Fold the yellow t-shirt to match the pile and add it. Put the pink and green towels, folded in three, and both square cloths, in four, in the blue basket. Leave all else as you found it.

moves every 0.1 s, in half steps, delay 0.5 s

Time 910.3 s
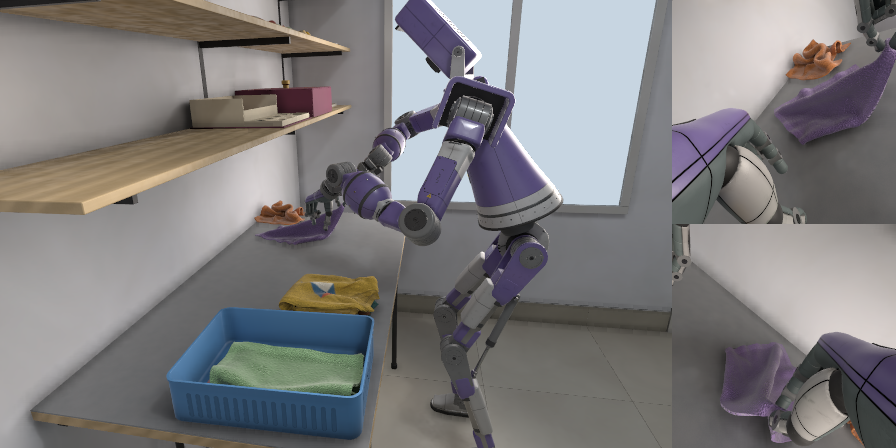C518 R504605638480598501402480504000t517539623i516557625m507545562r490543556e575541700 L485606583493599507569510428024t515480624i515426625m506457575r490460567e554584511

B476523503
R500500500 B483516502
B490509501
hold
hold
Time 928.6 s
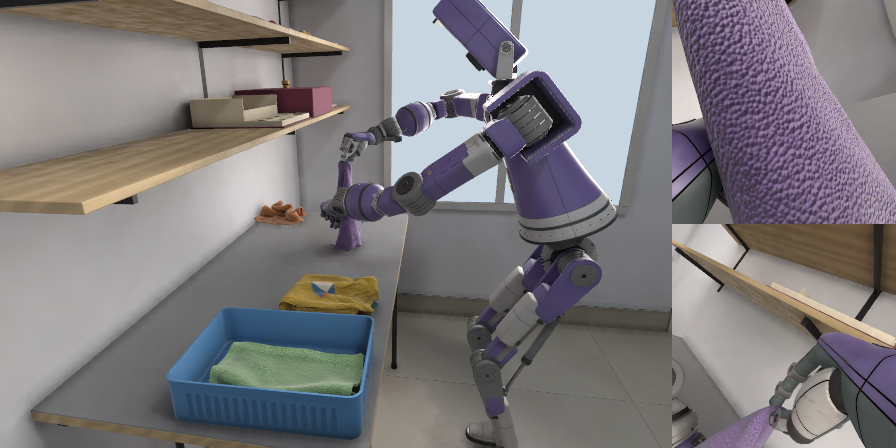C518 R505561628446579471430439463000t516541623i523555626m507545562r490543556e611521683 L493619629496590543542541419006t516469623i516439624m506456574r490460566e550569533

Lt502483494i503516494m500500497r500500497
Lt500501500i500499500m499500500r500500501
Lt500496499i500503499m499500500r500499500
Lt500489497i501511496m500500497r500499498
Lt501485495i502514494r500500497
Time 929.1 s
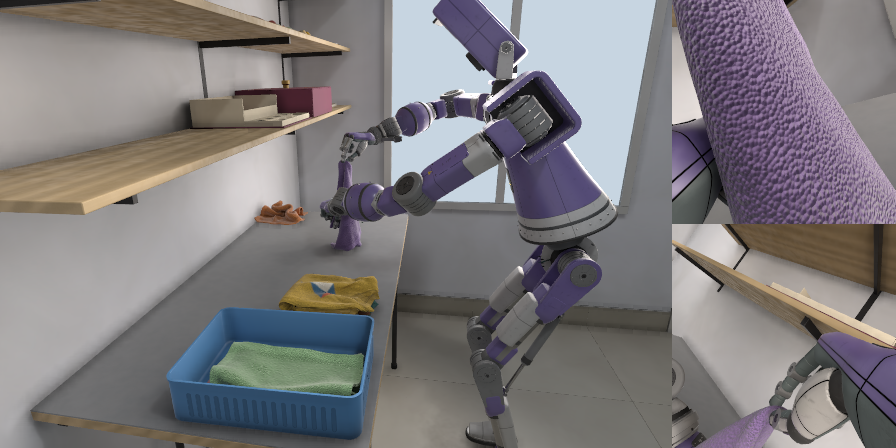C518 R505561628446579471430439463000t516541623i523555626m507545562r490543556e611521683 L493619629496590543542541419003t515467624i516440625m507456574r490460566e550569533

Lr500500497
Lt501486495i502514494m500500497r500500497
Lm500500497
Lm500500497r500499497
Li503515494m500500497r500499497
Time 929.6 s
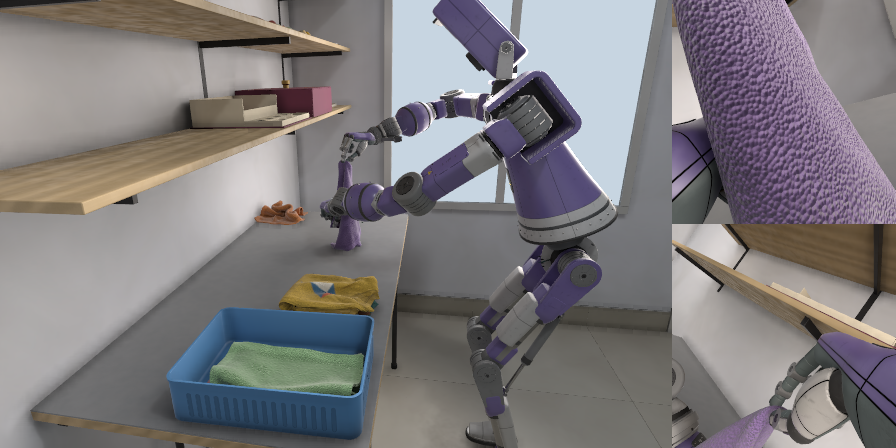C518 R505561628446579471430439463000t516541623i523555626m507545562r490543556e611521683 L493619629496590543542541419000t516461622i516445624m506456570r490459563e550569533

Lm500500497
Lr500499498
Lt501485495m500499498
Lt501485494r500499499
Li502516493
L501498498
R501500498500502500500 L495494483498498499500
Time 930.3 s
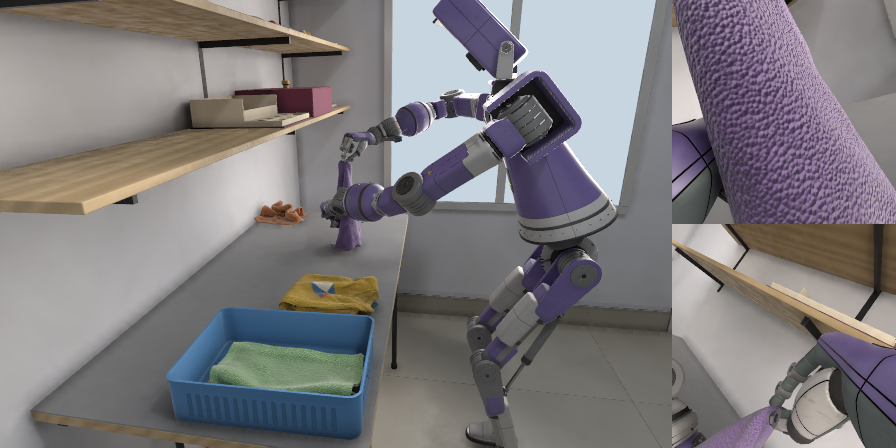C518 R505561628446579471430439463000t516541623i523555626m507545562r490543556e611521683 L493619629496590543542541419000t517460623i517445624m506456564r490458557e550569533

R501500496501506498500 L491488467497494497500
R501500496501506498500 L486484455495494496500
R501500496503506499500 L486480450495494496500
R503502497503506499500 L483478445497494497500
R502502494501506498500 L483478445497494497500
R502502494501506498500 L483476445495494496500
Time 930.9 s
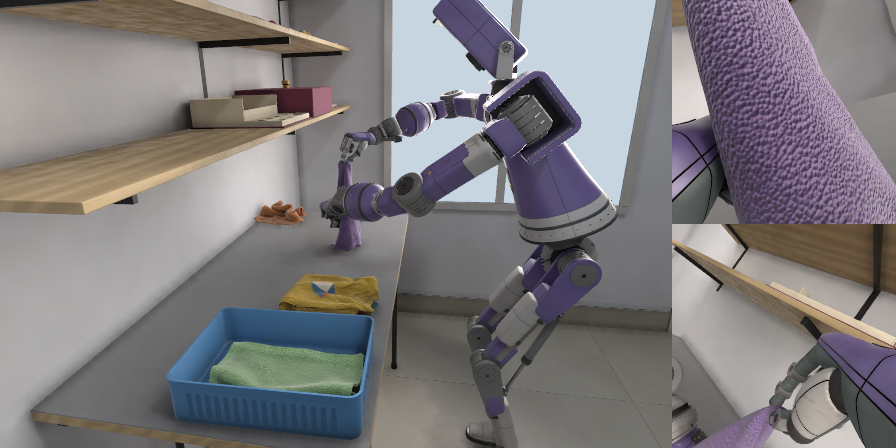C518 R505562628446579472429439464000t516541623i523555626m507545562r490543556e612521684 L492618625496591542544539419000t517460623i517445624m506455563r490457556e548569529

R502500494501506498500 L485474448496492499500
R504502495501508496500 L487470447498488499500
R505502493501510496500 L494468445500484500500
R503502491501512496500 L501462445499484502500t501485494
R505504493501512496500 L503458444499484502500
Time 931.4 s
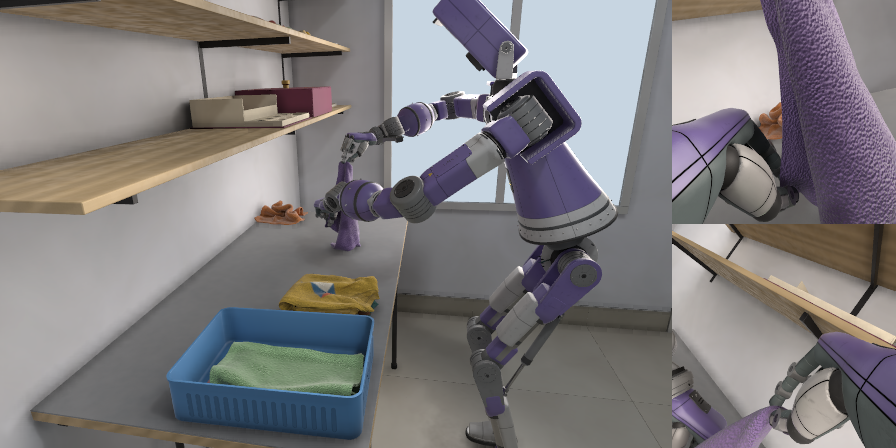C518 R505562627446580476427441467000t516541623i523555626m507545562r490543556e612522684 L488612611497592538550535420000t516460623i517445624m506455563r490457556e545567515

R505504491502512494500 L508454443499482502500e511498438
R505502491502512494500 L511456446499482502500
R505504491501512496500 L512454449499482502500
R506504494501510496500t501516493 L514456454499484502500
R506504494502510494500 L515456459499484504500
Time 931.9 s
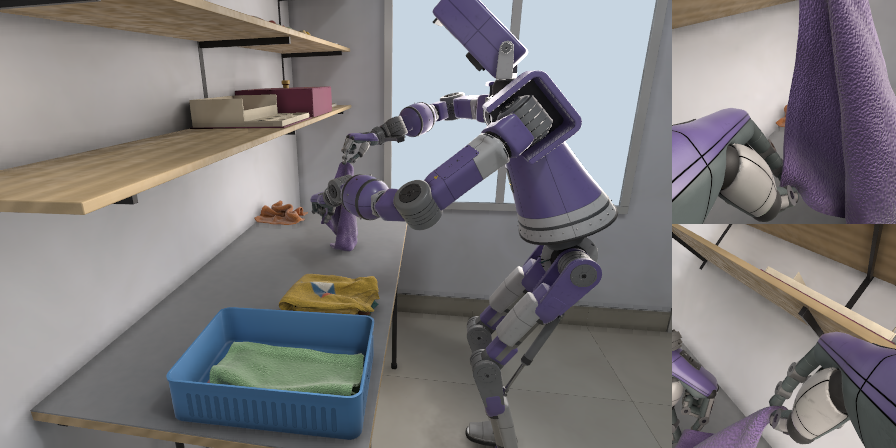C518 R507563625447583482422444474000t516541623i523555626m507545562r490543556e611523683 L486602596491593536560535428000t516460623i517445624m506455563r490457556e547567499

R506504494502508494500 L516456461498486506500
R505506491501508496500 L517456464497488508500
R505506493501508496500 L519456464497488508500
R506506494499508496500 L521454465498486506500
R506506494500508494500 L521454465498486506500
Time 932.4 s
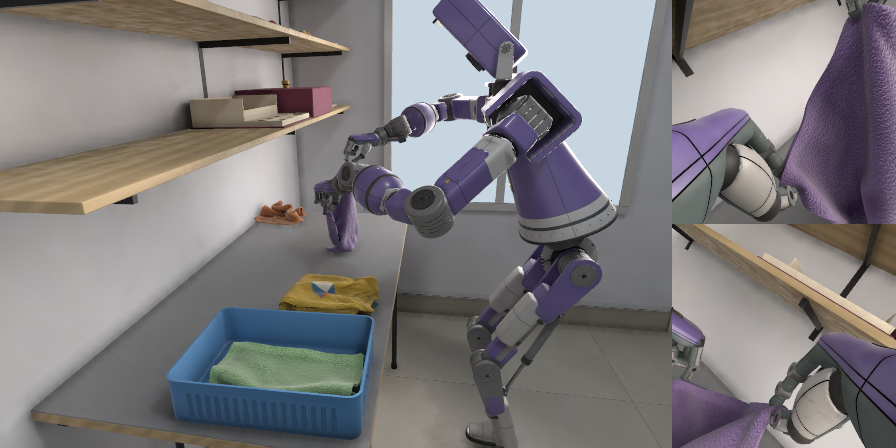C518 R508564623449585489417448481000t516541623i523555626m507545562r490543556e609524683 L489590583482592534570536438000t516460623i517445624m506455563r490457556e551567486

R506506494502508494500e485490495 L522458469496488505500
R506504494501508496500e487492495 L521458471496488505500
R506504494501508496500 L518462474497486508500
R505506493500508494500 L517468476497486508500
R504504495500508494500 L516472480498488506500
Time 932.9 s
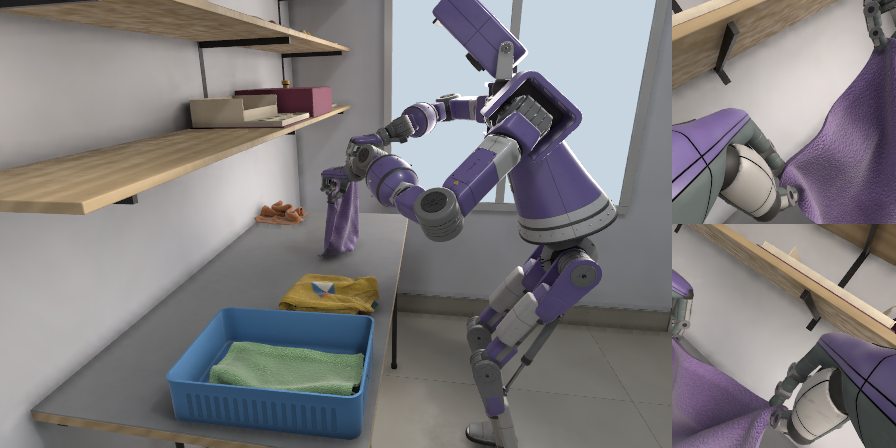C518 R510566622452587493414451487000t516541623i523555626m507545562r490543556e606524682 L494578573472592529574540446000t515460623i517445624m506455563r490457556e554566479

R503502497501506496500 L512476485496488505500
R501500498501504498500 L507486492497492503500
R500500500
hold
hold
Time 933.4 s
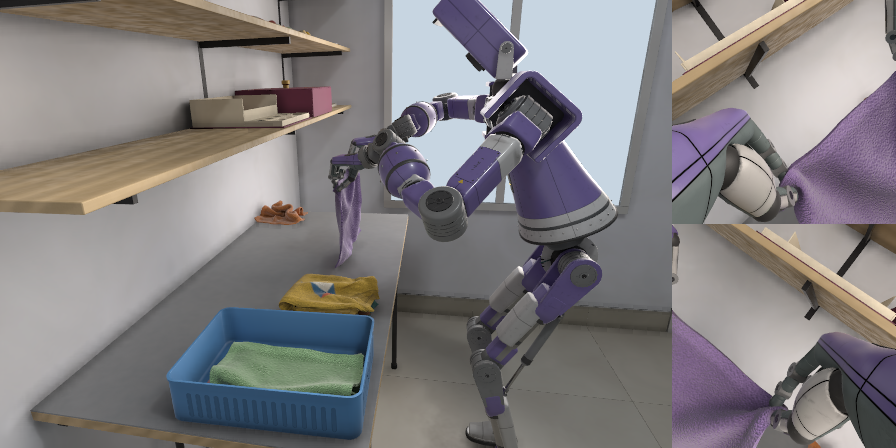C518 R511567620455589497411455494000t515541623i523555625m507545562r490543556e603523681 L499569566464590523578543454000t515460623i517445624m506455563r490457556e555565476

hold
B496500500
B484500500
B470500500
B464500500
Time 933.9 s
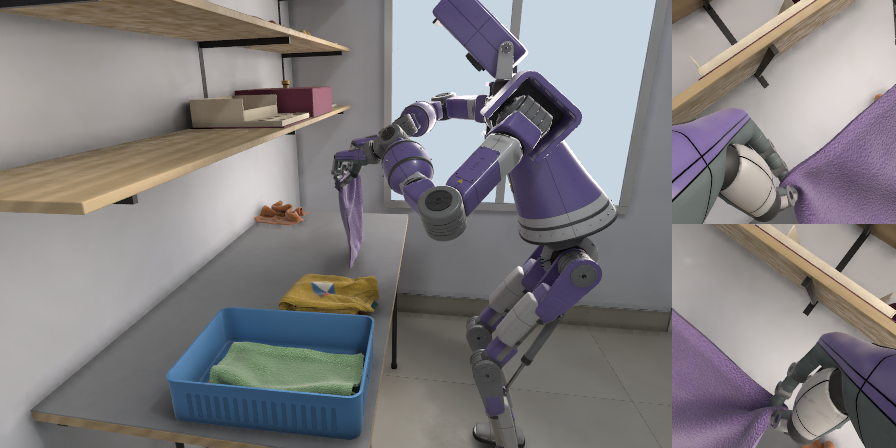C518 R512567620456590498410456495000t515541623i523555625m507545562r490543556e602523681 L500567565462590521579544457000t515460623i517445624m506455563r490457556e555565477

L507496498 B468500500
B483500500
hold
hold
hold
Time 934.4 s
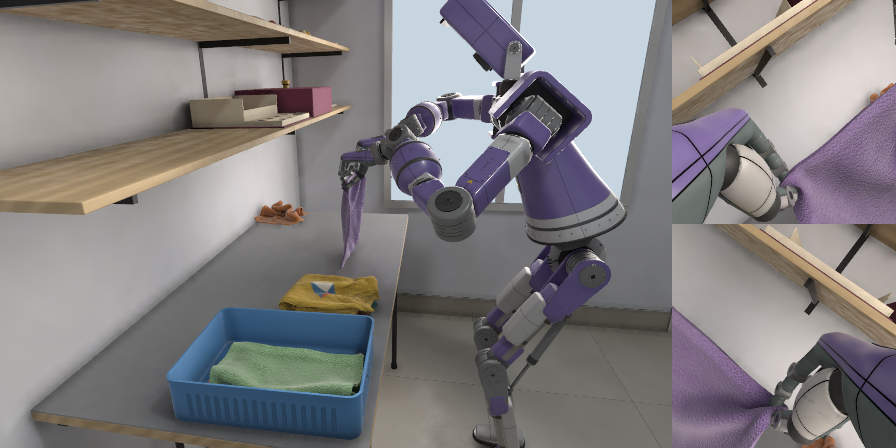C518 R522567618456590498410456495000t515541623i523555625m507545562r490543556e612523679 L510567562462590521579543457000t515460623i517445624m506455563r490457556e564565474

Rt502516494
hold
hold
hold
hold
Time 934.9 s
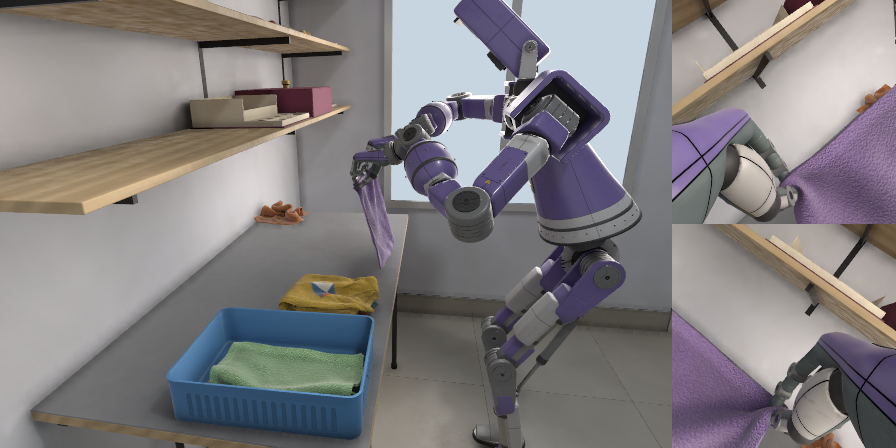C518 R525567617456590498410456495000t515541623i523555625m507545562r490543556e617523678 L513567562462590521579543457000t515460623i517445624m506455563r490457556e569565474

hold
hold
hold
hold
hold
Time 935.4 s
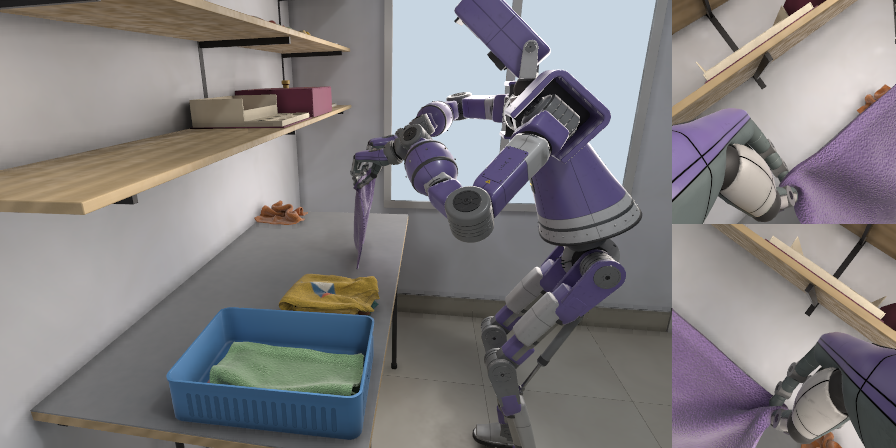C518 R526567617456590498410456495000t515541623i523555626m507545562r490543556e616523678 L514567562462590521579543457000t515460623i517445624m506455563r490457556e569565474

hold
hold
hold
hold
hold
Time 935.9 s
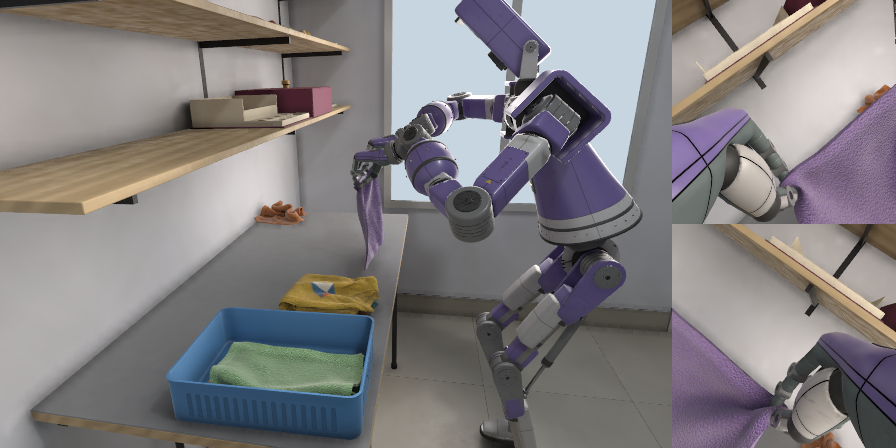C518 R526567617456590498410456495000t515541623i523555626m507545562r490543556e616523678 L514567562462590521579543457000t515460623i517445624m506455563r490457556e569565474

hold
hold
hold
hold
hold
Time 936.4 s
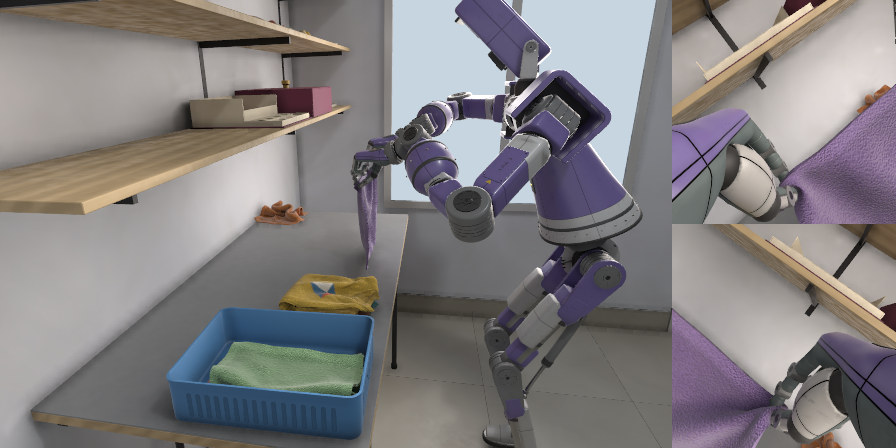C518 R526567617456590498410456495000t515541623i523555626m507545562r490543556e616523678 L514567562462590521579543457000t515460623i517445624m506455563r490457556e569565474

hold
hold
hold
hold
hold
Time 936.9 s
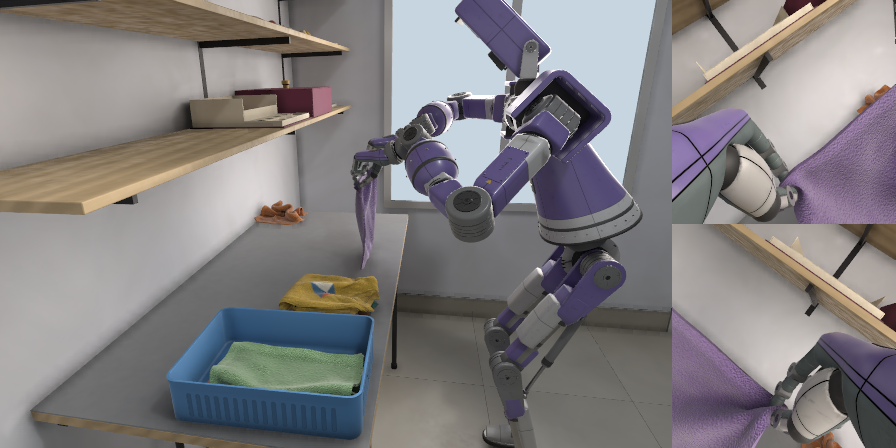C518 R526567617456590498410456495000t515541623i523555626m507545562r490543556e616523678 L514567562462590521579543457000t515460623i517445624m506455563r490457556e569565474

hold
hold
hold
hold
hold
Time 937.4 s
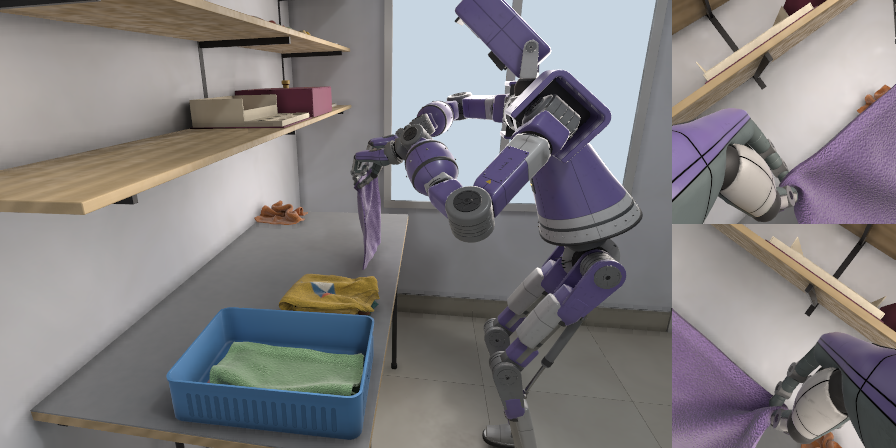C518 R526567617456590498410456495000t515541623i523555626m507545562r490543556e616523678 L514567562462590521579543457000t515460623i517445624m506455563r490457556e569565474

hold
hold
hold
hold
hold
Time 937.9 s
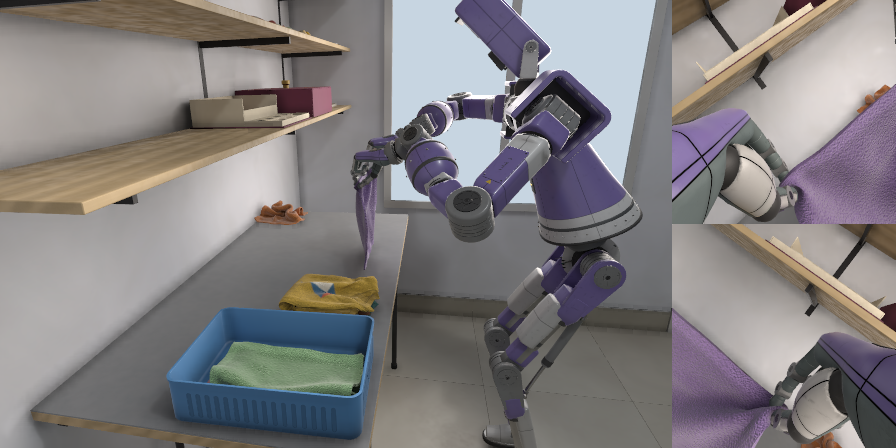C518 R526567617456590498410456495000t515541623i523555626m507545562r490543556e616523678 L514567562462590521579543457000t515460623i517445624m506455563r490457556e569565474

hold
hold
hold
hold
hold
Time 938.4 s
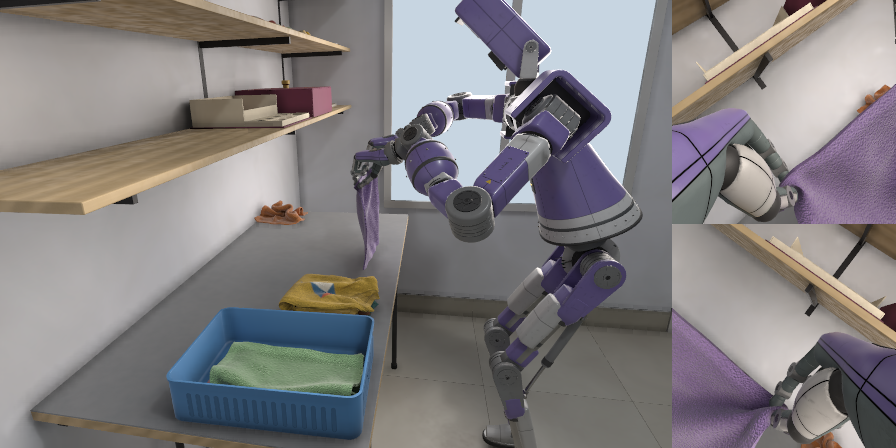C518 R526567617456590498410456495000t515541623i523555626m507545562r490543556e616523678 L514567562462590521579543457000t515460623i517445624m506455563r490457556e569565474

hold
hold
hold
hold
hold
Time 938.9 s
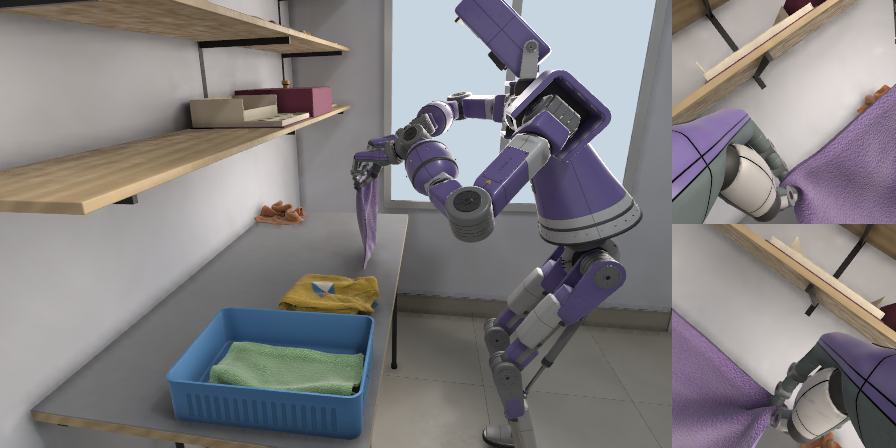C518 R526567617456590498410456495000t515541623i523555626m507545562r490543556e616523678 L514567562462590521579543457000t515460623i517445624m506455563r490457556e569565474

hold
hold
hold
hold
hold
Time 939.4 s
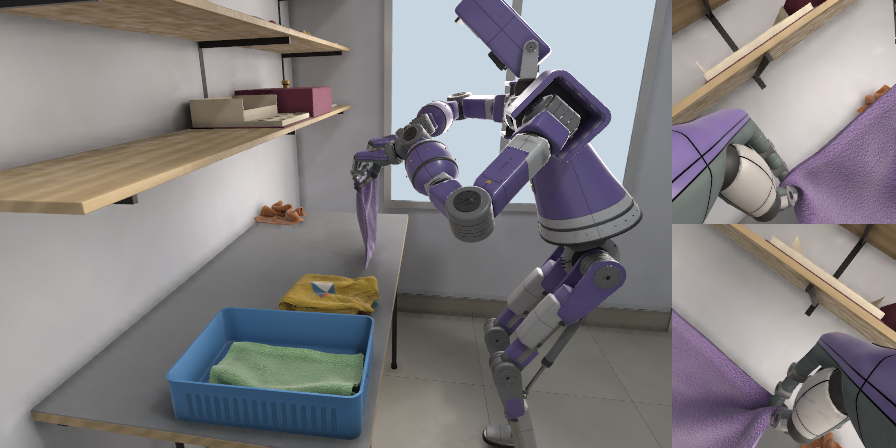C518 R526567617456590498410456495000t515541623i523555626m507545562r490543556e616523678 L514567562462590521579543457000t515460623i517445624m506455563r490457556e569565474

hold
hold
hold
hold
hold
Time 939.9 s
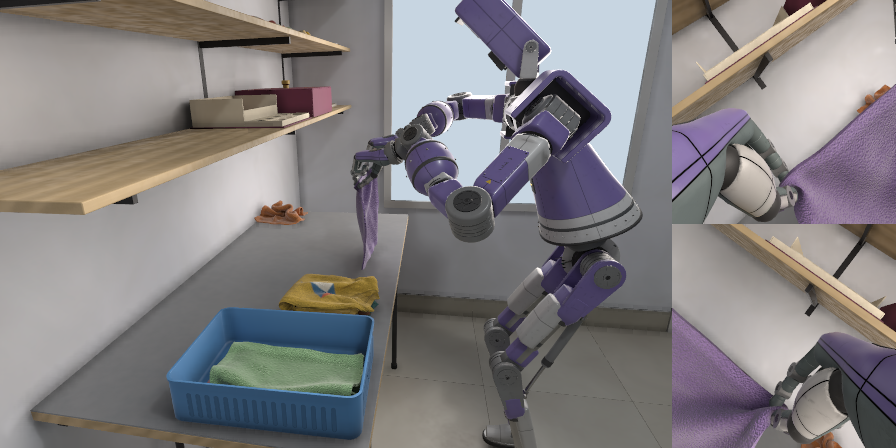C518 R526567617456590498410456495000t515541623i523555626m507545562r490543556e616523678 L514567562462590521579543457000t515460623i517445624m506455563r490457556e569565474

hold
hold
hold
hold
hold
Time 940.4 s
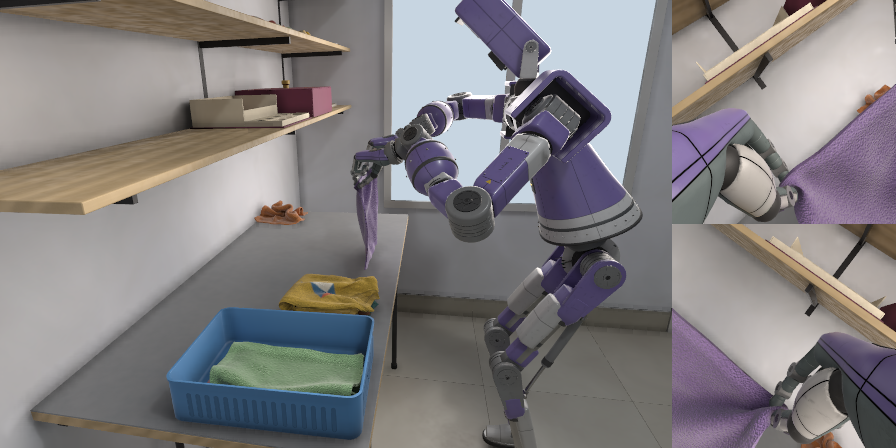C518 R526567617456590498410456495000t515541623i523555626m507545562r490543556e616523678 L514567562462590521579543457000t515460623i517445624m506455563r490457556e569565474

hold
R502502501501492498500 L502502501
R502506501501486496500 L503506499
R504506501499482496500 L504508499
R504506499499482496500 L505508498
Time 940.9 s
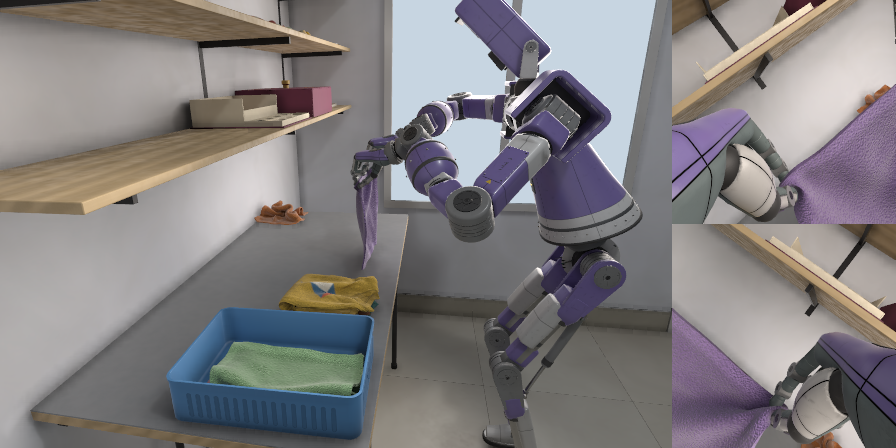C518 R526567617456590498410456495000t515541623i523555626m507545562r490543556e616523678 L514567562462590521579543457000t515460623i517445624m506455563r490457556e569565474

R506508500500482494500 L507508498
R506510500500482494500 L507510498
R506510500501482496500 L507512498
R506512500501482496500 L508512496
R509514499502480494500 L510514497
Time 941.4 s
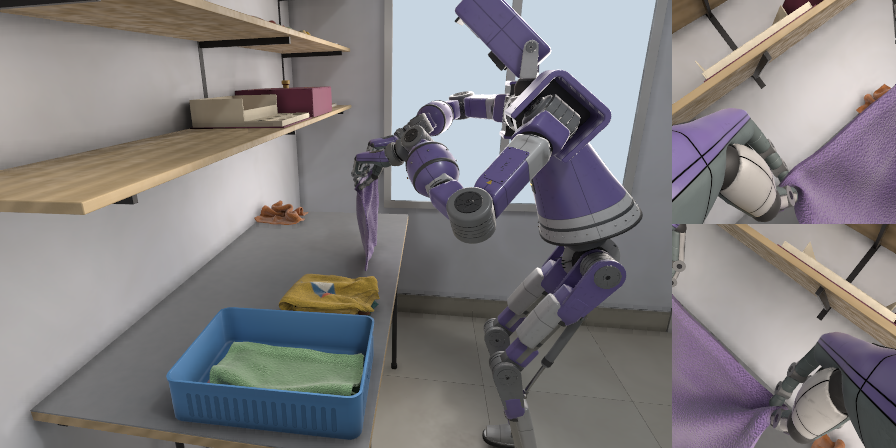C518 R527568617459591493410459485000t516541623i523555626m507545562r490543556e619522679 L514568561462590521579544457000t515460623i517445624m506455563r490457556e570566473

R513518498502478494500 L514518497
R518520498502476494500 L518522496
R520522499502476494500 L521524495499500497500
R522526497503476492500 L524526494
R523528495503476492500 L524526494
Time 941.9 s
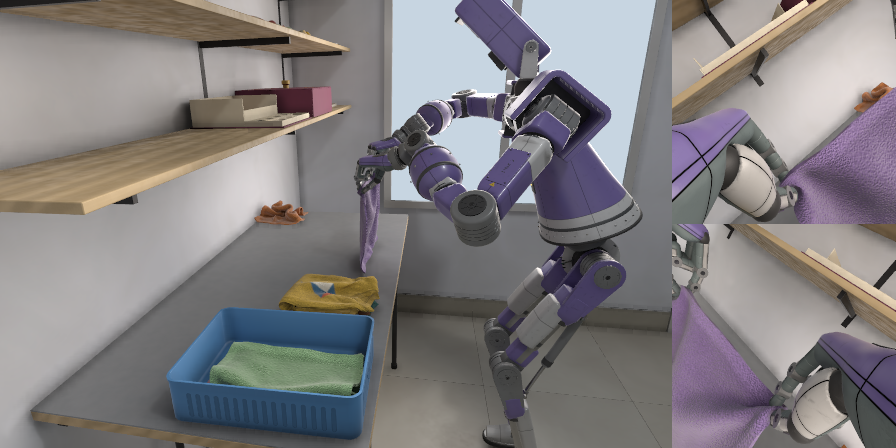C518 R529572617465593488412463469000t516541623i523555626m507545562r490543556e622520679 L517571561462590521579544457000t515460623i517445624m506455563r490457556e572567472

R524526494504476495500 L525526494
R525528494504476495500e498490499 L526530492499500497500
R529530496504478495500e500504500 L529532491
R531532496504478495500e504518501 L531530492
R532532494504476495500e509524505 L532532492
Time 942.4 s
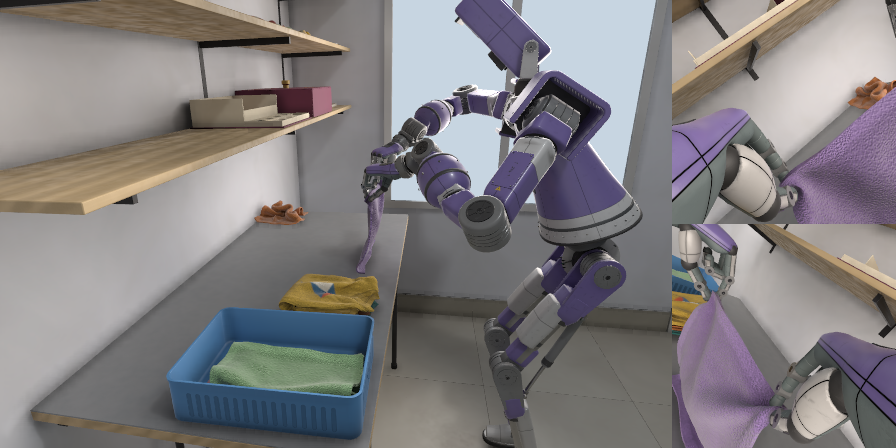C518 R534578616474595483420469449000t516541623i523555626m507545562r490543556e622516679 L522578559463591520579542456000t515460623i517445624m506455563r490457556e577570469

R532532492504474495500e508528503 L532532492499500497500e525504483
R532532492506476496500 L531534492e524504485
R530528494505478498500 L529528491
R532536494506478496500 L533536491
R530530494506480496500 L531530492498500499500
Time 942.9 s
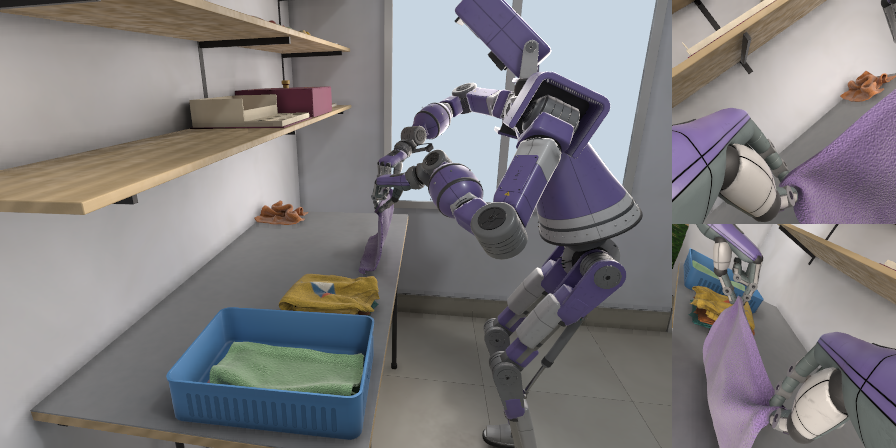C518 R542586615481597482431474433000t516541623i523555626m507545562r490543556e623517680 L530586557464591520580542456000t515460623i517445624m506455563r490457556e583573465

R530530494506480496500t501517493 L531532492499500497500
R528530493504480495500 L528530493
R525528494503484497500 L525528494
R525526494503488499500 L525526494498500499500
R527524497503488499500 L526524492499500497500
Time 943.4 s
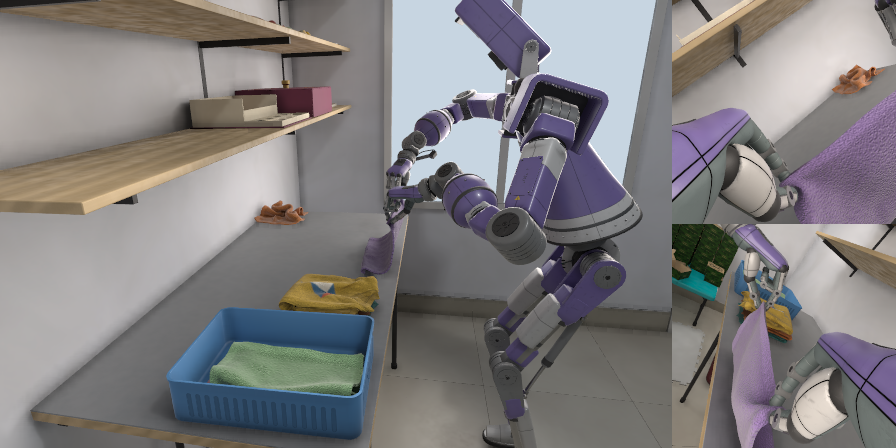C518 R551594613489598483445480419000t517540623i523555626m507545562r490543556e623523680 L539595555465592519580540456000t515460623i517445624m506455563r490457556e591574462

R525524496503488497500 L524524494
R520520497505488498500 L519520494
R516516497504490499500 L517516495498500499500
R509510499 L510508497
R504504499
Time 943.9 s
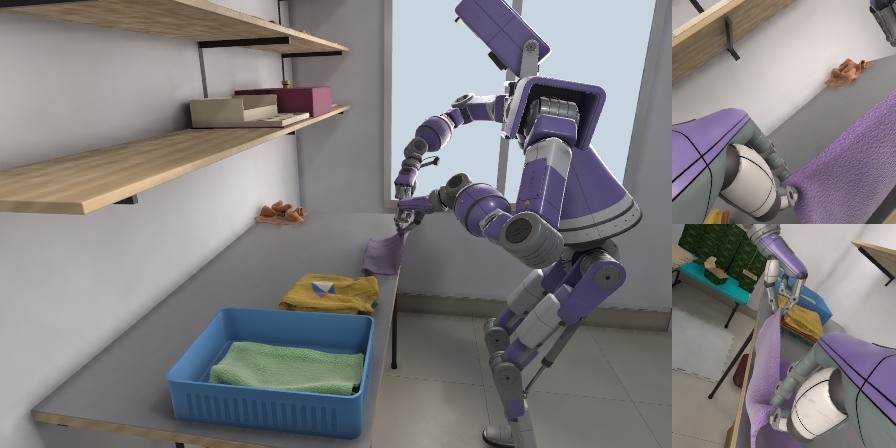C518 R558602611493599485457484411000t517540623i523555626m507545562r490543556e623526680 L546602553466592518581538456000t515460623i518445624m506455563r490457556e598576459

hold
hold
hold
L500500500
R500500500500498500500
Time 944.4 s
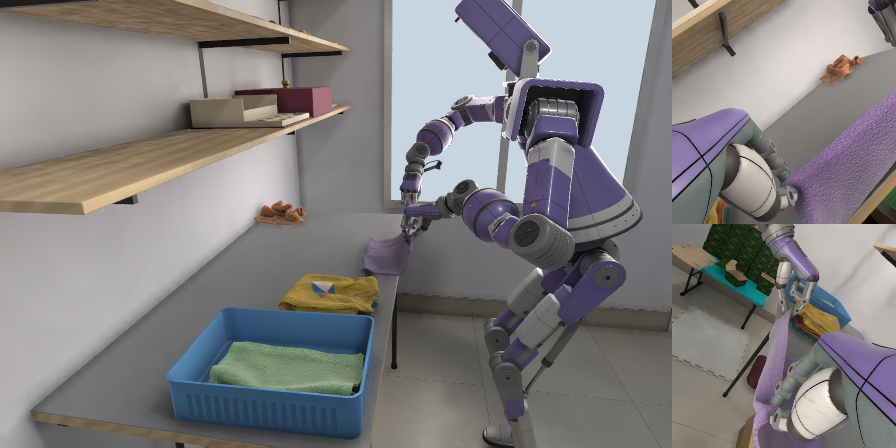C518 R562605611495599487463486408000t517540623i523555626m507545562r490543556e623527680 L549605552467593518581538455000t515460623i518445624m506455563r490457556e601576458

R496496501500500500500 L496496501
R483484505498504499500 L484484503
R469470508496506501500e496488501 L470470506502500501500e468492506
R462462510495508502500e494484500 L463462508
R458456510497508503500 L457456508501500503500
R456454510497508503500 L456454510
R454452511497508503500 L452452510501500503500
R454454511496508501500 L452454508
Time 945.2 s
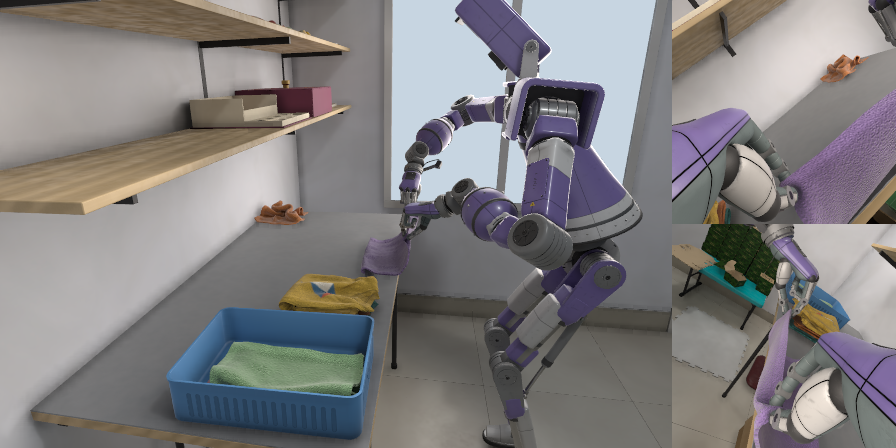C518 R560603611495599486461485409000t517540623i523555626m507545562r490543556e622526679 L547603553467593518581538455000t515460623i518445624m506455563r490457556e597575459

R454454511496508501500 L454454509501500503500
R456456510495510502500 L458456510
R458456510494512504500 L456454510503500503500e463480514
R456456510494514504500 L456454510
R454454511496516505500 L454454509
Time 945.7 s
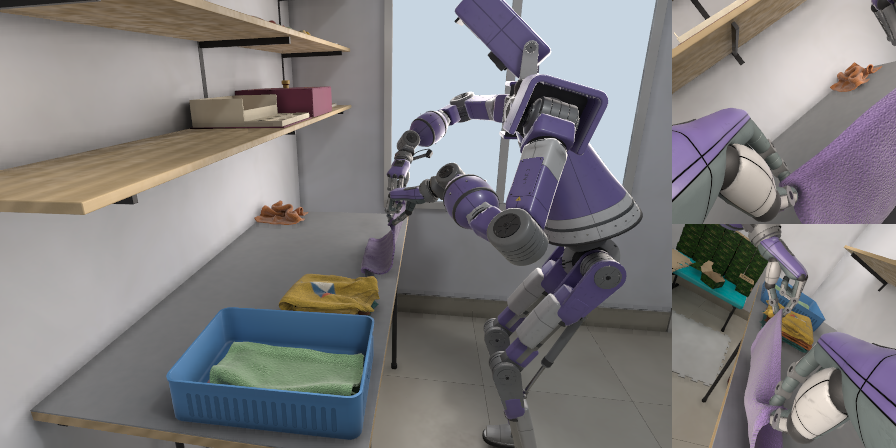C518 R548591614491598483455481413000t516541623i523555626m507545562r490543556e620523679 L535591555465592519580540456000t515460623i518445624m506455563r490457556e587573463

R456458510494514504500 L456458510501500503500
R459460509494514506500e491486497 L458460510
R461464509494514504500e491486497 L459462509501500503500
R462466510494514504500e489484494 L461466509
R463472508496512505500e489488494 L463472508501500503500
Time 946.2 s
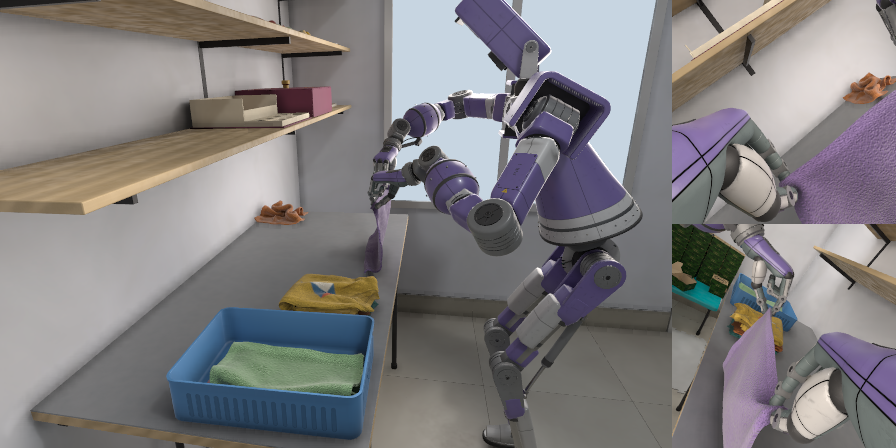C518 R536579616487597479446475419000t516541623i523555626m507545562r490543556e617520678 L523579558464591520580542456000t515460623i518445624m506455563r490457556e577569468

R466478507496510505500 L464476506503500503500
R468484508496510505500 L466484507503500503500
R468478508496510505500 L468478508
R474486508496510505500 L475486506501500503500
R482490504496508505500 L480488503501500503500
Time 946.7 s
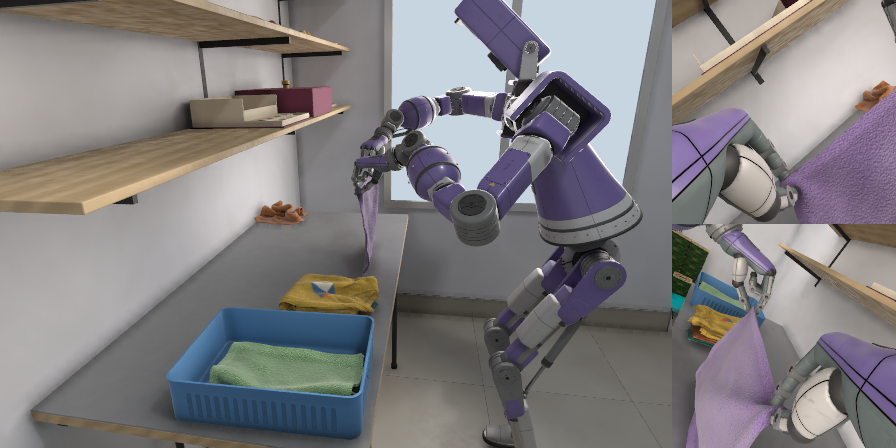C518 R525568619480595476438469428000t516541623i523555626m507545562r490543556e614516676 L512569561462590521579543457000t515460623i518445624m506455563r490457556e570564473

R490494503 L490494503501500503500
L497498501
hold
hold
R500504500 L500504500
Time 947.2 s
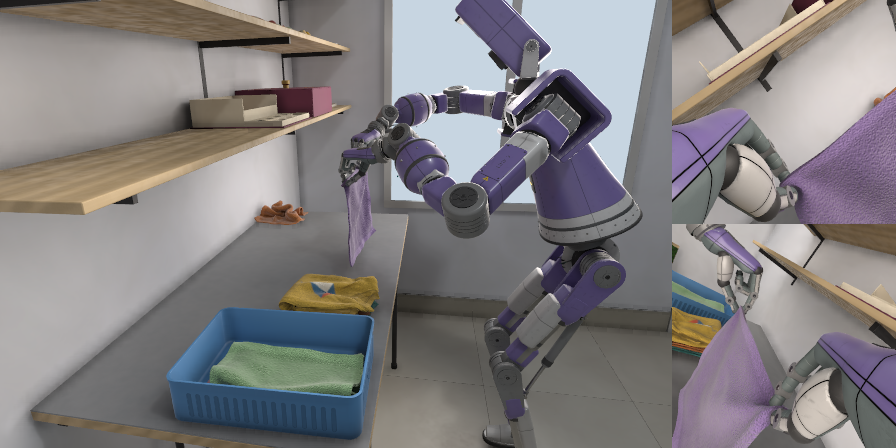C518 R516564620474593475433464435000t516541623i523555626m507545562r490543556e611517675 L504565562460589522578546457000t515460623i518445624m506455563r490457556e566563476

R500508500 L500506500
R500510500 L500510500
R500508500 L500510500
R500510500 L501510498
R500510500 L503510499
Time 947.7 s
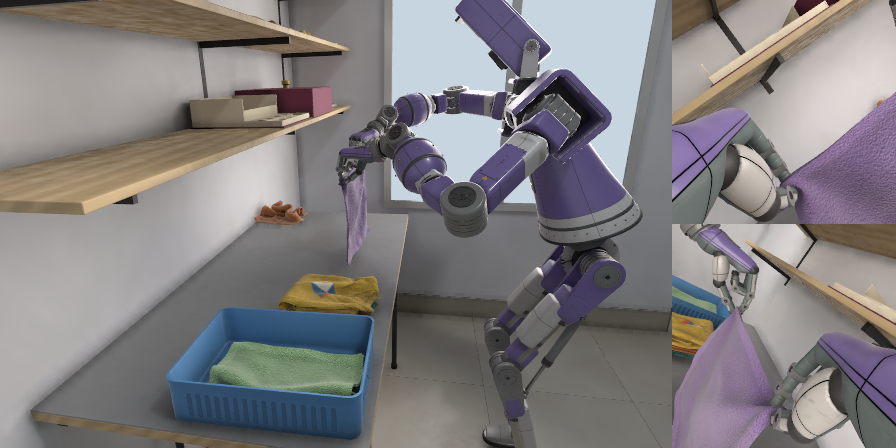C518 R515564620473593475433463436000t516541623i523555626m507545562r490543556e611517675 L503564563459588523577547457000t515460623i518445624m506455563r490457556e566563476

R505512498501498498500 L507512498
R511512498 L511512498
R520514497501498498500 L518514496499500497500
R527514495503496497500 L525514494
R530514494 L530514494
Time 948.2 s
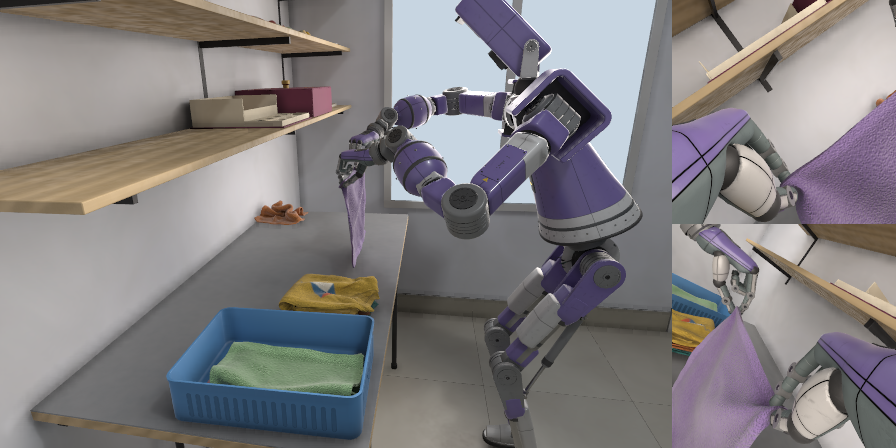C518 R515567621473593475433463436000t516541623i523555626m507545562r490543556e611518675 L503567562459588523577547457000t515460623i518445624m506455563r490457556e567564476

R528514493503496499500 L528514493
R527516495503496497500 L527514495499500497500
R525514494501494496500e508496503 L525514494
R525512494501494496500 L527514495
R526512492503494499500 L527514495499500497500
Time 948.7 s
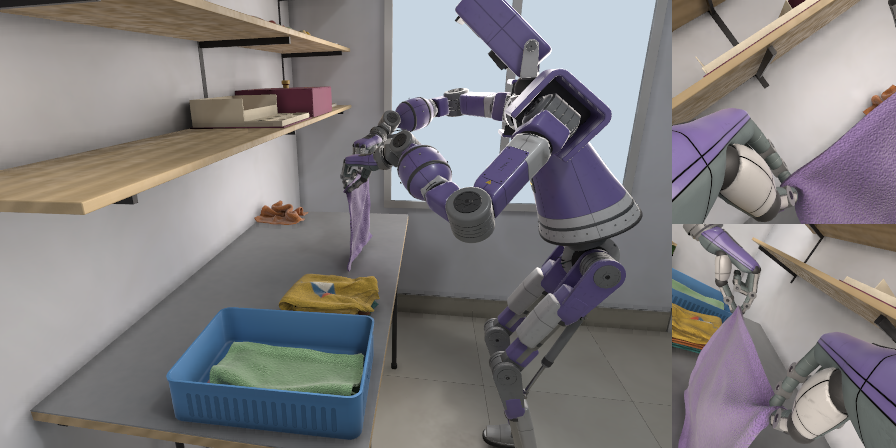C518 R520570619475594475434465434000t516541623i523555626m507545562r490543556e614519677 L508570562460589522578546457000t515460623i518445624m506455563r490457556e571566473

R525512494503492499500 L525512494e507502486
R527516495501492496500 L525514494
R527518495501494496500 L525518494
R525516494503494499500 L525518494498500499500
R525520494503494499500 L526520492499500497500
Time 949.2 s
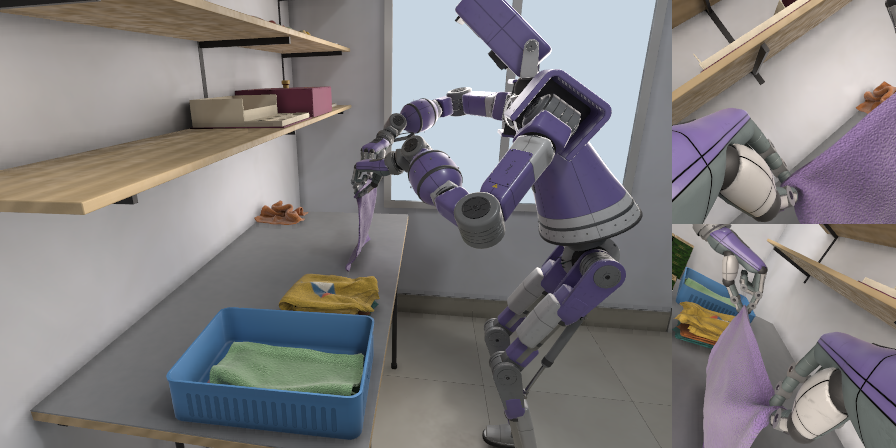C518 R527574618478595476436468430000t516541623i523555626m507545562r490543556e617519678 L515574560461590522578545457000t515460623i518445624m506455563r490457556e574568471

R524520494503494497500 L525518494499500497500
R521518495503494497500 L521518495
R516512497503494499500 L516512497
L509508499
hold
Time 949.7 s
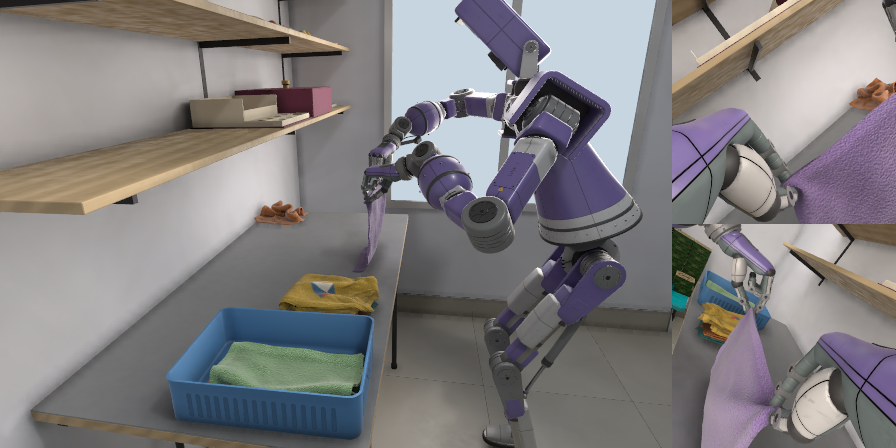C518 R535578616481595477440470426000t516541623i523555626m507545562r490543556e620521679 L522578558462590521579543457000t515460623i518445624m506455563r490457556e578570467

hold
hold
hold
hold
hold
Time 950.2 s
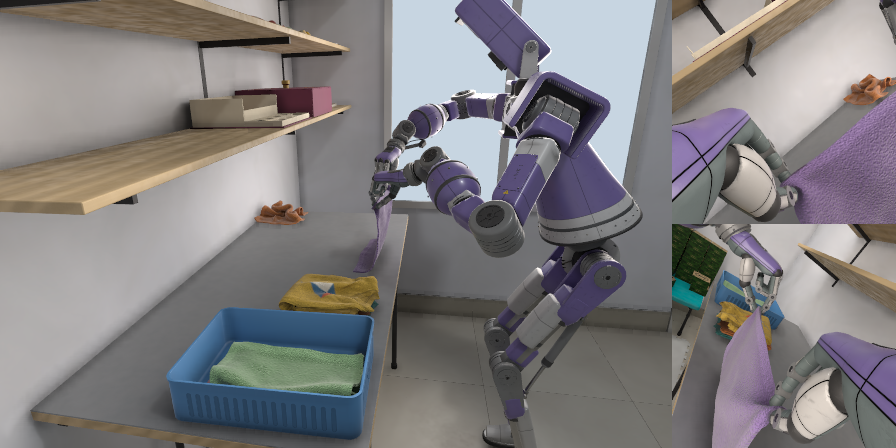C518 R539581616483596478443472423000t516541623i523555626m507545562r490543556e621521679 L527582557463591521579542456000t515460623i518445624m506455563r490457556e581571466

hold
hold
hold
hold
hold
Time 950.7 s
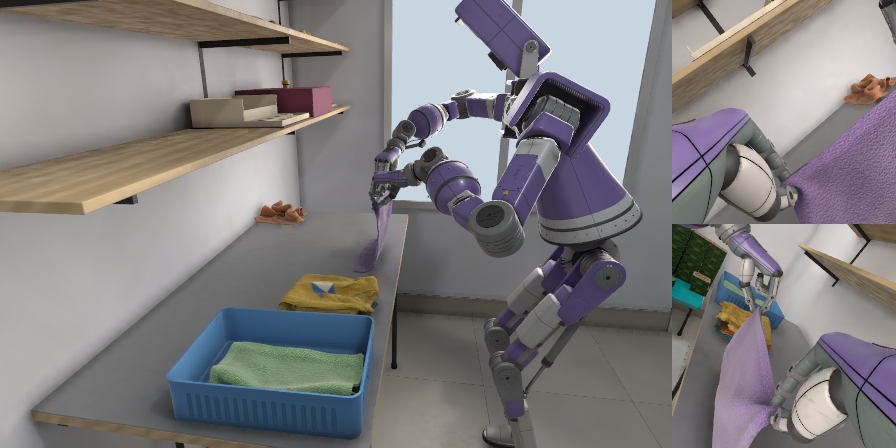C518 R539581616484596478443473423000t516541623i523555626m507545562r490543556e621521679 L526582558463591521579542456000t515460623i518445624m506455563r490457556e581571466

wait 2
R507502498501496498500 L505500498
R511502498503494499500 L511500498
R517500495503494499500e506490502 L517500495
R518500496503494499500 L520500497
R518500496503494497500 L520500497
R520502497503494497500 L518502496
R520506497503492497500 L519506494498500499500
R518514496503492497500 L519512494499500497500
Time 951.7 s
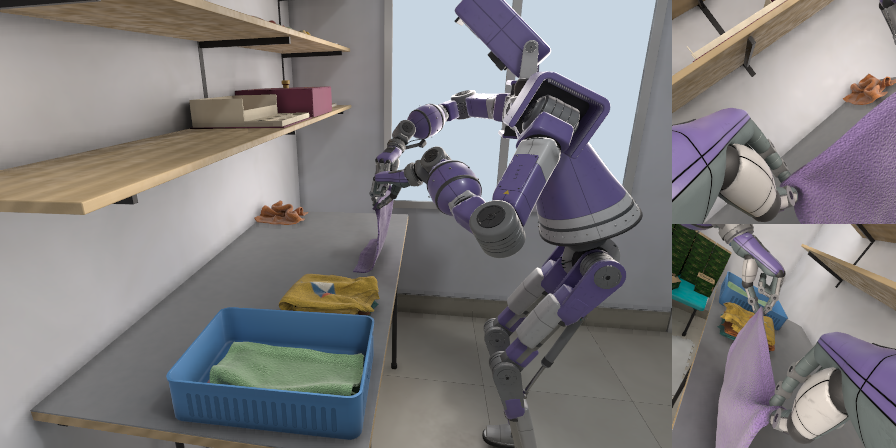C518 R540582615485596479445474421000t516541623i523555626m507545562r490543556e621521679 L528582557463591521579542456000t515460623i518445624m506455563r490457556e582571465

R518522496503490497500 L518522496
R518530496503490497500 L518530496
R518534496505490498500 L519534494498500499500e519502488
R523536495505490498500 L522536493
R528538493505490498500 L526538492499500497500
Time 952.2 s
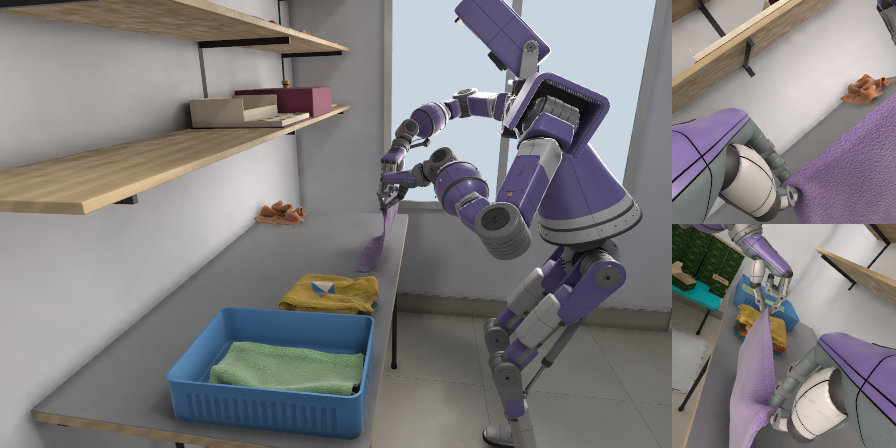C518 R546583614488597480449477417000t516541623i523555626m507545562r490543556e623520680 L533582556463591520579542456000t515460623i518445624m506455563r490457556e584572464

R531540492505490498500i497481491 L530540494
R530538494505488498500 L530540494499500497500
R528536493506488496500 L528538493
R524530494505490498500e492500497 L524530494
R519524494504494499500 L520524497499500497500
